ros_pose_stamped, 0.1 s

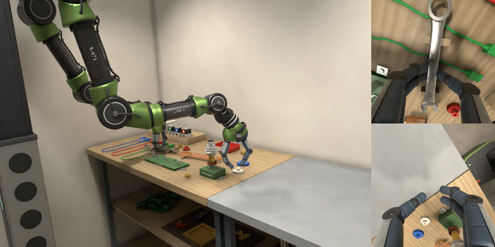R 534 -383 110, 0 0 -100, -85 52 0, 26, tips 0 -22 145, 12 21 147, -12 21 147. L 625 275 25, 0 0 -100, 93 36 0, 13, tips 0 14 143, 12 -16 146, -12 -17 146. Base. Camera -254 -1150 498, 58 79 -20, 79 -61 -8
right_pose: {position: {x: 0.5338, y: -0.3835, z: 0.1097}, orientation: {x: 0.489, y: -0.872, z: 0.000, w: 0.000}}
right_gripper: {position: 0.0264}
right_thumb: {thumb_x: 0.0000, thumb_y: -0.0222, thumb_z: 0.1454}
right_index: {index_x: 0.0115, index_y: 0.0213, index_z: 0.1466}
right_middle: {middle_x: -0.0115, middle_y: 0.0213, middle_z: 0.1466}
left_pose: {position: {x: 0.6248, y: 0.2749, z: 0.0252}, orientation: {x: 0.567, y: 0.824, z: 0.000, w: 0.000}}
left_gripper: {position: 0.0127}
left_thumb: {thumb_x: 0.0000, thumb_y: 0.0136, thumb_z: 0.1433}
left_index: {index_x: 0.0115, index_y: -0.0160, index_z: 0.1464}
left_middle: {middle_x: -0.0115, middle_y: -0.0165, middle_z: 0.1462}
base: {forward: 0.0000, left: 0.0000, turn_left: 0.000}

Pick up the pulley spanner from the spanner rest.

right_gripper: {position: 0.0262}
right_thumb: {thumb_x: 0.0000, thumb_y: -0.0224, thumb_z: 0.1455}
right_index: {index_x: 0.0115, index_y: 0.0212, index_z: 0.1467}
right_middle: {middle_x: -0.0115, middle_y: 0.0212, middle_z: 0.1467}
left_pose: {position: {x: 0.6248, y: 0.2740, z: 0.0443}, orientation: {x: 0.567, y: 0.824, z: 0.001, w: 0.000}}
left_gripper: {position: 0.0000}
left_thumb: {thumb_x: 0.0000, thumb_y: -0.0174, thumb_z: 0.1235}
left_index: {index_x: 0.0115, index_y: 0.0140, index_z: 0.1307}
left_middle: {middle_x: -0.0115, middle_y: 0.0144, middle_z: 0.1302}
